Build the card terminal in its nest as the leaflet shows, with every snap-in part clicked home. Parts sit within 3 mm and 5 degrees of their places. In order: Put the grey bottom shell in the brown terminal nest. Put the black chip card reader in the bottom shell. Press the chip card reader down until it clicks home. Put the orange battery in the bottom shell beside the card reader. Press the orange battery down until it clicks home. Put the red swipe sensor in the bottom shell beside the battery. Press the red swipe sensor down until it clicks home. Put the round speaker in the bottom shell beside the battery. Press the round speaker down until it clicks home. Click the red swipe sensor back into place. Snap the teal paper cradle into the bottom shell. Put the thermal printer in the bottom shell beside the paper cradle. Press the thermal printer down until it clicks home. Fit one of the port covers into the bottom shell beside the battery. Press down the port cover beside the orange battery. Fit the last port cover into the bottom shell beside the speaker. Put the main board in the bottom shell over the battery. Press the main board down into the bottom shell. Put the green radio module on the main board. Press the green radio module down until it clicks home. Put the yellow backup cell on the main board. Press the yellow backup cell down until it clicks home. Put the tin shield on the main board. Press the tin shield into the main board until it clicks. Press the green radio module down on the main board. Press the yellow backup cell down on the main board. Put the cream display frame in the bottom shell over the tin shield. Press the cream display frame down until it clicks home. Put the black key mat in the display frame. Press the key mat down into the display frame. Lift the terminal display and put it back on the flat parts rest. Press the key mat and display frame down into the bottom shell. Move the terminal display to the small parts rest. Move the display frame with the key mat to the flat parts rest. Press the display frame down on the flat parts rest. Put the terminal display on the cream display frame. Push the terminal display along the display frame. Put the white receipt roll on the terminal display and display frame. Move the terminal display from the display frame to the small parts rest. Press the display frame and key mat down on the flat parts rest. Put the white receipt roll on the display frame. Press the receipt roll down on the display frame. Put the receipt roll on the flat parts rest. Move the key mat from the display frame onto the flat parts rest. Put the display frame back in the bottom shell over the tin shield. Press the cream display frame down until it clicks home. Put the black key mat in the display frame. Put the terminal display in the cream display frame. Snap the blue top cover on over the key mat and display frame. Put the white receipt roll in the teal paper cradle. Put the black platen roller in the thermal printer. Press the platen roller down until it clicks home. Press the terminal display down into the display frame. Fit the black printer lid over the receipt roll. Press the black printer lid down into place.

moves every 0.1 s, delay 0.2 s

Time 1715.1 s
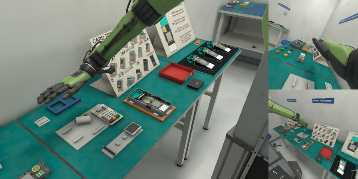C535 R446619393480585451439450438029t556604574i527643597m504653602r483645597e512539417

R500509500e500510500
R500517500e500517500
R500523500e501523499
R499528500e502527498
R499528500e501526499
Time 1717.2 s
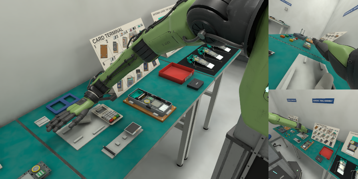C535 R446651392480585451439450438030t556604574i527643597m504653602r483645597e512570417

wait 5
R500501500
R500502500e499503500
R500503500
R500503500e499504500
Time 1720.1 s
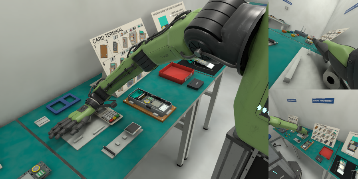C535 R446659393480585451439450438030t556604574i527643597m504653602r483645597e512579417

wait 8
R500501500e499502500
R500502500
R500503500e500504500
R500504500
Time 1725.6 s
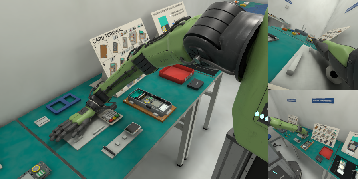C535 R446663393480586452439451438030t556604574i527643597m504653602r483645597e512582417

hold
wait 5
R501502498
hold
R501503498
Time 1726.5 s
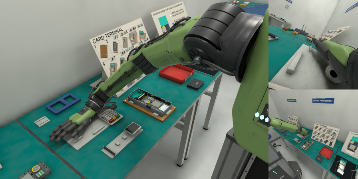C535 R446663393481586453439452437030t556604574i527643597m504653602r483645597e512582417

R500503499
hold
hold
hold
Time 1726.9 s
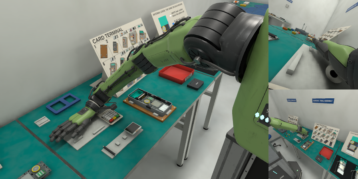C535 R446663393481586453439452437030t556604574i527643597m504653602r483645597e511582417

hold
hold
hold
hold
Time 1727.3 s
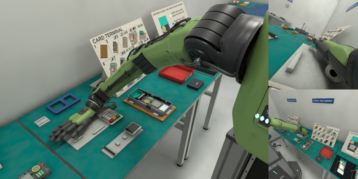C535 R445663393481586453439452437030t556604574i527643597m504653602r483645597e511582417

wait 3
R501500497
R501498497e502501497
R501496498e502499497
hold
R501498499
hold
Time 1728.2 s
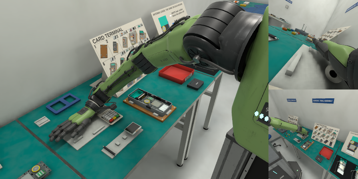C535 R445662393480586452439451438030t556604574i527643597m504653602r483645597e512581417

hold
hold
hold
hold
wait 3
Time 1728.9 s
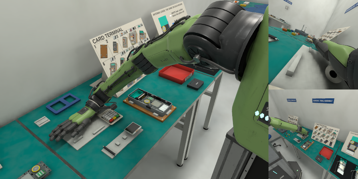C535 R446662393480585451439450438030t556604574i527643597m504653602r483645597e512582417

R500498500e501497500
R500491500e501491500
R500483500e500483500
R501475499e499477501
R501471499e498474501
R501472499e499474501
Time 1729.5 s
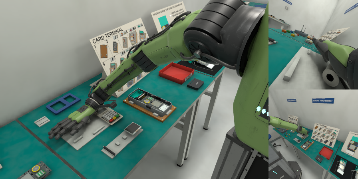C535 R445659393480585451439450438030t556604574i527643597m504653602r483645597e512578417

R501474500e500476500
R501478500e501478500
R501483500e502482499
hold
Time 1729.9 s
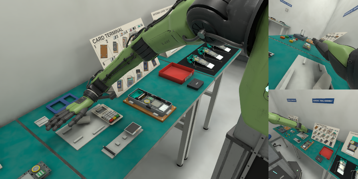C535 R445648393481585451440450438030t556604574i527643597m504653602r483645597e511567417

hold
hold
hold
hold
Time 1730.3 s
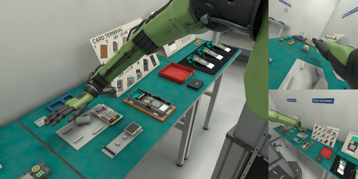C535 R446643393480585451439450438030t556604574i527643597m504653602r483645597e512563417

hold
hold
hold
hold
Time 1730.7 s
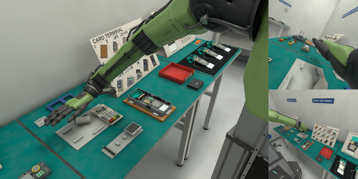C535 R446644393480585451439450438030t556604574i527643597m504653602r483645597e512563417

hold
R500499499
R501495499e501495500
R501488500e501488500
R501480500e500480500
R500474499e499476501
R500471499e498474501
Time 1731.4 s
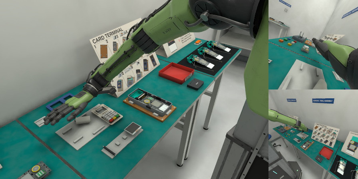C535 R446641393480585451439450438030t556604574i527643597m504653602r483645597e512561417

R501472500e499474501
R501474500e499476501
R501478500e501478500
R501484499e502483499
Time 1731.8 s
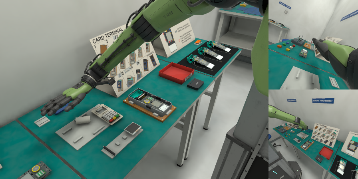C535 R445630393481585451440450438030t556604574i527643597m504653602r483645597e511550417

hold
hold
hold
hold
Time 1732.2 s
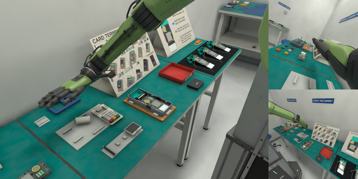C535 R446624393480585451439450438030t556604574i527643597m504653602r483645597e512543417

hold
hold
Rt512490506i499495506m500497503r500498503
Rt523465523i499484516m501486513r501473519
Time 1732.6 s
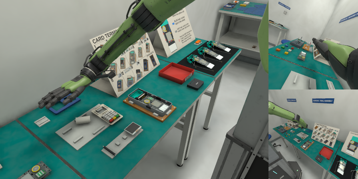C535 R446624393480585451439450438030t556604574i527643597m504653602r483645597e512543417

Rt511435539i498475521m502471519r504423517
Rt474415544i498469520m502461518r507404478
Rt445421527r506432449
Rt451453510m500483503r503476455
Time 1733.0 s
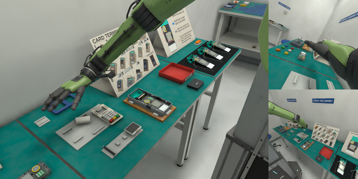C535 R446624393480585451439450438048t577570597i525628612m505638615r484608619e512543417

Rt474474498
Rt491489497
R500500500501501500500t493498499i500499500
R499503501502503498500t494501500i500497501m500497500
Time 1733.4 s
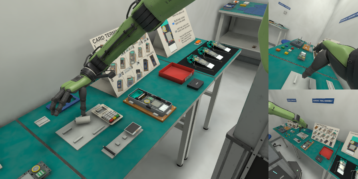C535 R446624393480585451439450438096t522493625i524607624m506607625r490540567e512543417

R499507503503505496500t497504501i500495501m500494500
R498512506506507493500t499507502i500495502m500497501r500500499
R497514508507509491500t500515503i500492502m500495501r500500497
R497514509508510491500t500504501i500497501r500500499
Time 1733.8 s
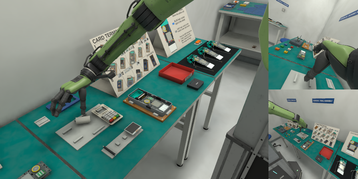C535 R445625393481587454436454439096t515491624i524603625m506603625r490540566e512543417

R498514509508511491500t500511501i499494501m500492500r500500498
R500512510509511492500t500495498i500501499m500498500r500500502
R501512510509512492500t500496498i500495499m500496500
R502511511509512493500t500496498i500501498m500496499
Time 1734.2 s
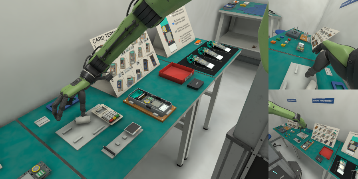C535 R444631397487593467422469445080t515502626i524597627m506597626r490540564e513540419

R503511511509512493500t500502499i500499499
R505510511509512494500t500502500m500499500
R506509511509512494500t500512501i500492501m500494500r500500498
R507508512509513495500t500501500i500499500m500499500r501500500
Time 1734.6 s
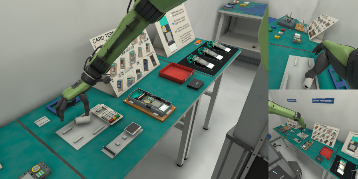C535 R445636402492598481411484456078t515500624i523595625m506592625r490540566e513537421

R507506512509512495500t500508500i500496500m500496500r500500499
R506503511508510496500t500496499i500501499m500503500r500500501
R504501508506507498500i500501500
R502500504
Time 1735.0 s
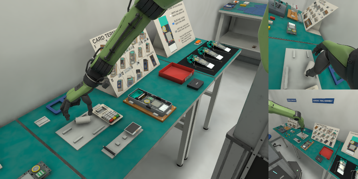C535 R448640407498600494404497472069t515506625i523591626m506589625r490540566e514535423

R501500501
R501500500500500500500
hold
hold
hold
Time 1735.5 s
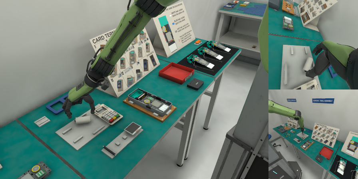C535 R449640409500600500403500478074t515503624i524592626m506591625r490540566e514533423

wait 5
R500500500
R500501500
R500502500
R500503499e500503500
R500503499
R500504500
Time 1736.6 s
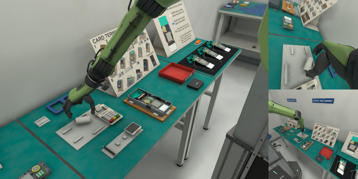C535 R449641410500600500403500478074t515503624i524592626m506591625r490540566e514534423

R500504500e499504500
R500504500
R499504500e498504501
R500505500
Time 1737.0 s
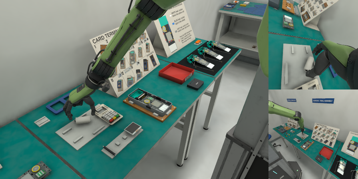C535 R449643409500600499403500478074t515503624i524592626m506591625r490540566e514536423

R500506499e500506500
R500505499
R500505500e499505501
R500504500
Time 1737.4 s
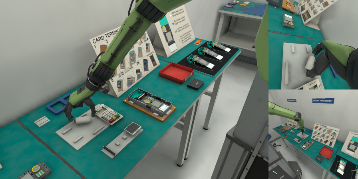C535 R449645409500600499403500478074t515503624i524592626m506591625r490540566e514538423

R500505500e499505500
R500504500
R500504500e499504500
R500504500
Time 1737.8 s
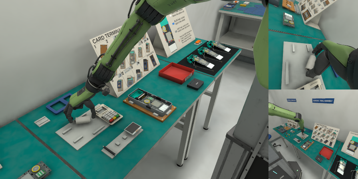C535 R449647409500600500403500478074t515503624i524592626m506591625r490540566e514540423

R500504499e500504500
R500503499
R500502500
hold
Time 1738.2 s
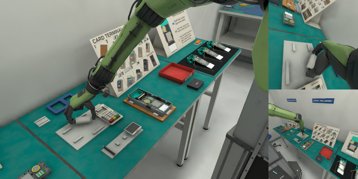C535 R449649409500600499403500477074t515503624i524592626m506591625r490540566e514542423

R500501500
hold
hold
Rt500503500m500499500
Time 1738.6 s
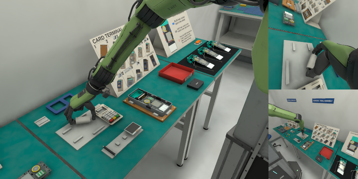C535 R449649409500600500403499478074t515503624i524592626m506591625r490540566e514542423

Rt500511500i500491500m500491500
Rt500513500i500489500m500488500
Rt500506500i500489500m500489500
Rt500504500i500496500m500495500
Rt500501500i500501500m501500500
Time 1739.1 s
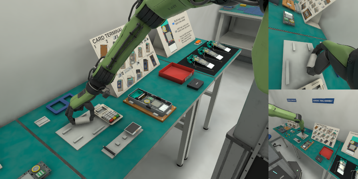C535 R449649409499600500403499478055t515513624i524583626m506582625r490540566e515542423

Rt500509500i500498500m500498500r500500498
Rt501516499i500494500m500494499r500500497
Rt501518498i499492499m499492498r500500497
Rt501516498i499492499m499491498r500500497
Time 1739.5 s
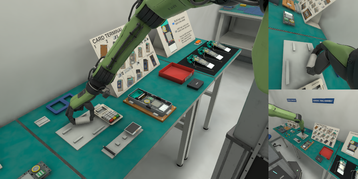C535 R449649409499600500403499478053t515513624i524581626m507582625r490540565e515542423

Rt501517497i499490499m500489498r500500497
Rm500490498r500500497
Rr500500497
hold
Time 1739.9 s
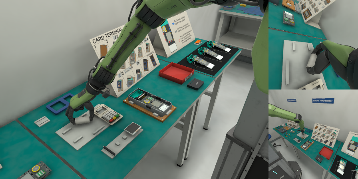C535 R449649409500600500403499478052t515514624i523581626m506581625r490540561e515542423

Rr500501497
hold
R500497500
R500491500r500501499e498490501
R500485500e499485500
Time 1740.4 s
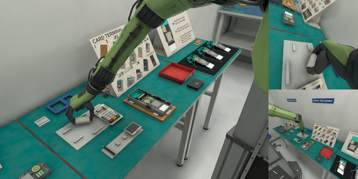C535 R449649409499600500403499478052t515514624i523581626m506581625r490541557e515542423

R501485499e501485500
R501491499
hold
hold
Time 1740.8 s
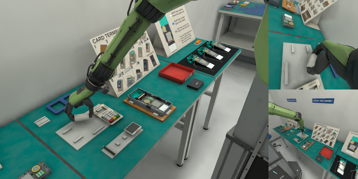C535 R449644409500600500403500477052t515514624i523581626m506581625r490542556e514537423

hold
hold
R501499500
hold
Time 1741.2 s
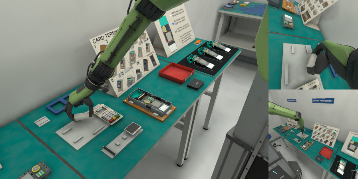C535 R449644409500600499403500477052t515514624i523581626m506581625r490542556e514537423

hold
hold
hold
R504500503500497500500
R507499506501493500500
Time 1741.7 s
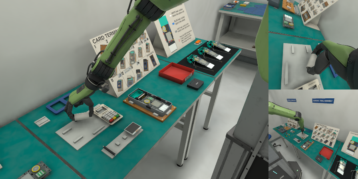C535 R449644409500600500403500477052t515514624i523581626m506581625r490542556e514537423

R512499510501488499500
R516498512501484499500
R519498515500483499500
R519496515500482500500
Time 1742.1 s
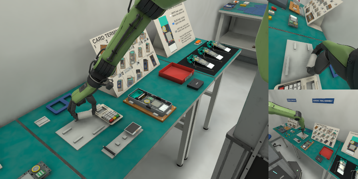C535 R453643413501600501406502466052t515514624i523581626m506581625r490542556e514535424

R520494515500482500500
R520492515500483500500
R520491515500483501500
R519490514499483501500
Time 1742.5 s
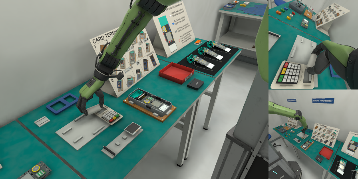C535 R461642420502600501418502443052t515514624i523580626m506581625r490542556e515533425

R517491510499486500500
R512493507499490500500
R506496503
hold
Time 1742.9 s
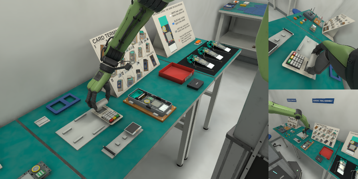C535 R468638426501600500433501426052t515514624i523580626m506581625r490542556e516531427

R501500500500500500500
hold
Rt500518497i500491499r500501500
hold
R500504499e500504500
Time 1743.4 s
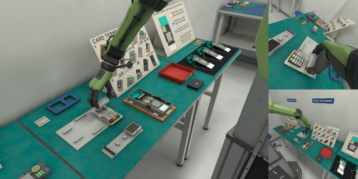C535 R469638427500600500435500424052t515514624i523580626m506581625r490542556e516530427

R500511499e500511500
R500515500e500515500
R499513500e500513500
R499506500
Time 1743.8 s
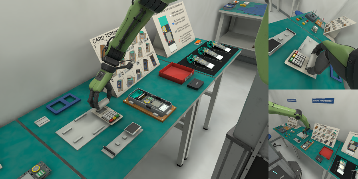C535 R469640426500600500435500424052t515514624i524580625m506581625r490543556e516532427

R500501500
hold
hold
hold
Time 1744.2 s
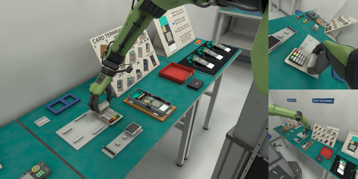C535 R469643426500600500435500424052t515514624i524580625m506581625r490543556e516536427

hold
hold
hold
hold
hold
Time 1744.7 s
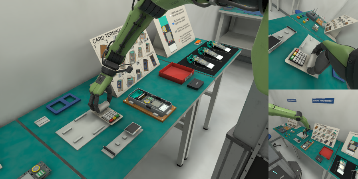C535 R469643426500600500435500424052t515514624i524580625m506581625r490543556e516536427

hold
Rt502518497
R500501500
R500502500
R500503500
R500504499
R500505499
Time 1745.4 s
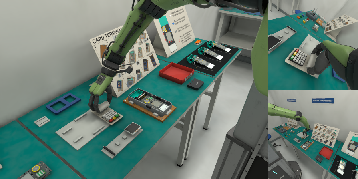C535 R469644426500600500435500424052t515514624i524580625m506581625r490543556e516536427

R500504500
R500504500e500504500
R500504500
R500504500
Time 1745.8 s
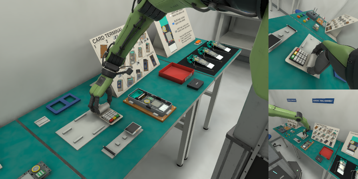C535 R469645426500600500435500424052t515514624i524580625m506581625r490543556e516538427

R500499500
hold
hold
hold
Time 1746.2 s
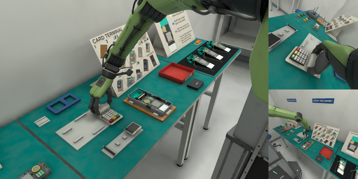C535 R469646426500600500435500424052t516514624i524580625m506581625r490543556e516539427

hold
hold
hold
hold
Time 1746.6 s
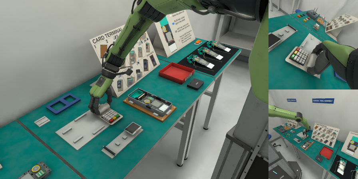C535 R469646426501600500435500424052t516514624i524580625m506581625r490543556e516539427

hold
hold
Rt501516498i499492499m500492499
Rt500507500i500496500m500496500
Rt500499500i500501500m500501500
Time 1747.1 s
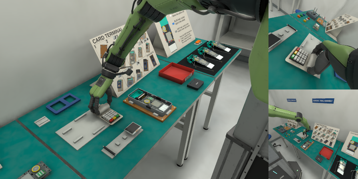C535 R469646426501600500435500424052t516514624i524580625m506581625r490543556e516539427

Rt500498500i500502500m500502500
Rt500498500i500503500m500503500
Rt500497500i500504500m500504500
Rt500495500i500505500m500505500r500499503
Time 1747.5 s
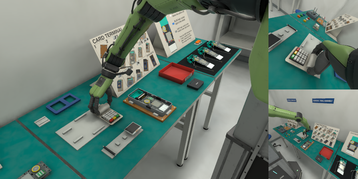C535 R469646426501600500435500424056t516511624i524582626m507583625r490543556e516539427

Rm500503500r500499505
Rr500499505
Rr500499505
Rr500499505
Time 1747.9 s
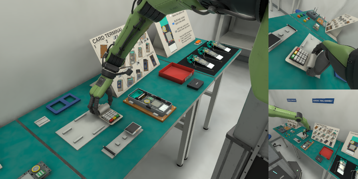C535 R469646426501600500435500424065t515507624i524587626m507587625r490542560e516539427

Rr500499504
hold
hold
hold
